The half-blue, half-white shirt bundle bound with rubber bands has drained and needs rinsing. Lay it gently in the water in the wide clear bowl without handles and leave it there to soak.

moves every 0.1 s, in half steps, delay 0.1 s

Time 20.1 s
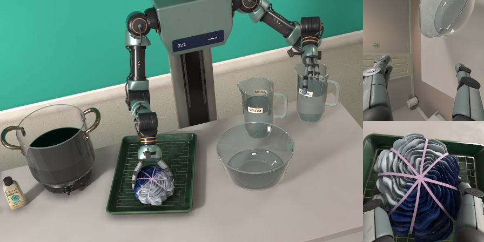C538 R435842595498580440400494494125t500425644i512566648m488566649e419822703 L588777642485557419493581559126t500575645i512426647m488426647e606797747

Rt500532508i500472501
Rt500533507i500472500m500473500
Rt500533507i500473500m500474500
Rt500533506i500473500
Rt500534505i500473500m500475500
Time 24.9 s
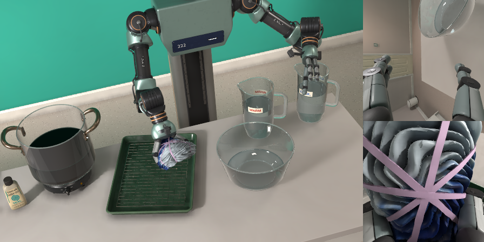C538 R462810591526582448410500456082t500444644i512546647m488540646e432809684 L588777641485557419493581559126t500575645i512426647m488426647e606797747

R581452502504464495500t500514501i500483499m500491500
R580456504503464497500t500512501i500484499m500493500
R580462505503466497500t500511501i500485499
R581468508503466497500t500510501i500486499m500494500
R581476513503466497500
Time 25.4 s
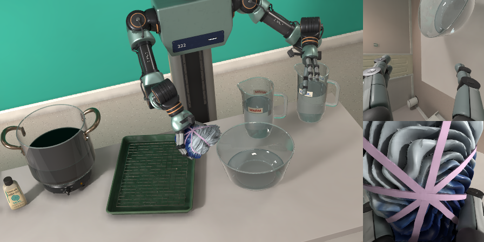C538 R485798591543582463430504429080t500445644i512546647m488539646e445797675 L588778641485557419493581559126t500575645i512426647m488426647e606797747

R580482514503466497500t500510501
R580490516505466498500i500486500m500494501
R581494517505466498500t500510502
R582498521503466497500m500493500
R582500526503466497500t500514501i500483499m500490499
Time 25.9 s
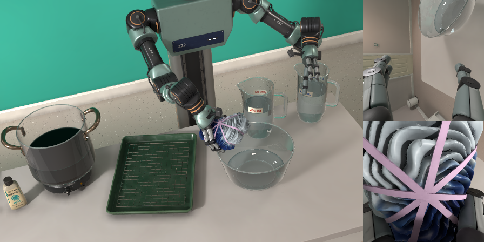C538 R509795595553583483457509410085t500443644i512547647m488541647e456785671 L588778641485557419493581559126t500575645i512426647m488426647e606797747

R580510527504468500500t500519501i500480499m500487499
R579522529504468501500t500524501i500477498m500484499
R559548525500474504500t500521501m500486499
R533576519497484507500t500516500i500481498m500489499
R512592513497492507500t500511501i500485499m500493500
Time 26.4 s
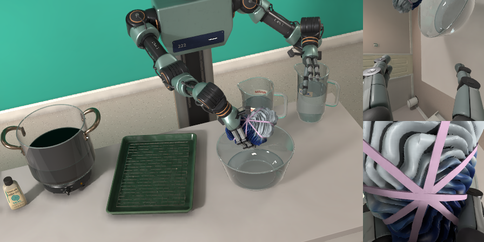C538 R531802602554584503486512402073t500449645i512543647m488536646e465772671 L588778641485557419493581559126t500575645i512426647m488426647e606797747

R499590508495496507500t500508500i500487499m500495500
R494582509494498509500t500507501i500488500m500496501
R495570507494500509500t500507501
R495558507495500507500i500488499m500495500
R495546507496500505500t500509501i500487499
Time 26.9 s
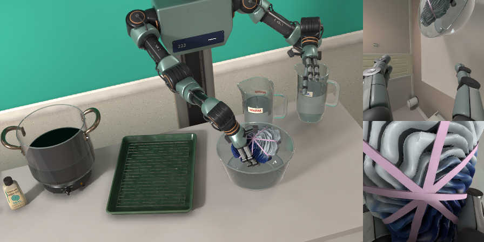C538 R532826604547588502490508401080t500445645i512545647m488539647e467777674 L588777641485557419493581559126t500575645i512426647m488426647e606797747

R494536504
R495526502497500501500
R495522502497502503500t500512501m500492500
R496522505499500504500t500514501i500484499m500491499
R497524507499500504500i500483499
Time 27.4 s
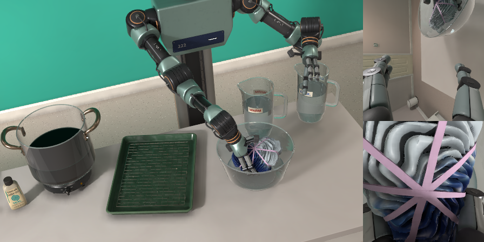C538 R532837604544590500489505401084t500443644i512547647m488541647e467779675 L588778641485557419493581559126t500575645i512426647m488426647e606797747

R496520505t500516501i500482499m500490499
R495514507t500515501m500491500
Rt500514501i500483499
Rt500512501i500484499m500492500
R496496505t500511501i500485499m500493500
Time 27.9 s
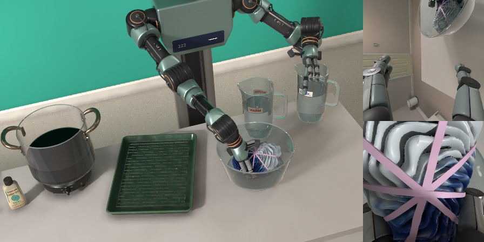C538 R532843605542591499489504401081t500445644i512546647m488539646e467777674 L588778641485557419493581559126t500575645i512426647m488426647e606797747

R496498505
Rt500510502i500488500m500496501
R497492503t500509501i500494500m500501501
Rt500500501i500507500m500514500
R496492505t500504501i500501500m500507500
